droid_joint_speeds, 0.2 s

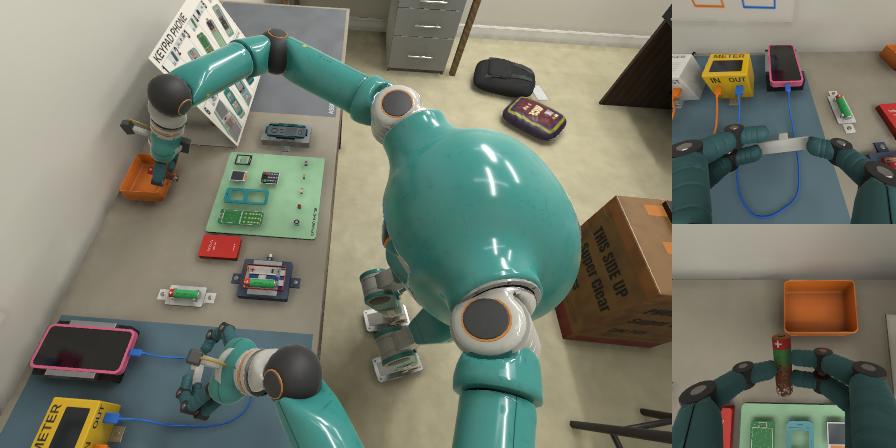R joints 108 75 -58 100 -104 90 -29, 623 -276 114, 40 -9 -91, -22 -98 0, 12, tips 0 -16 130, 12 13 131, -12 13 131. L joints 90 87 -49 135 -123 61 -32, 547 166 113, 69 -31 -65, -41 -91 1, 39, tips 0 31 131, 12 -22 130, -12 -29 131. Torso joints 337. Base. Camera 362 322 725, -14 -53 -84, -98 21 3

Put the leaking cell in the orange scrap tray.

[-0.06, -0.06, -0.03, -0.74, 0.03, -0.15, -0.72, 1.00, 0.000, 0.000, 0.000, 0.000, 0.000, 0.000, 0.000, 0.000, 0.000, 0.00, 0.00, 0.00, 0.00, 0.00, 0.00, 0.00, 0.81, 0.000, 0.000, 0.000, 0.000, 0.000, 0.000, 0.000, 0.000, 0.000, 0.000, 0.000, 0.000, 0.00]
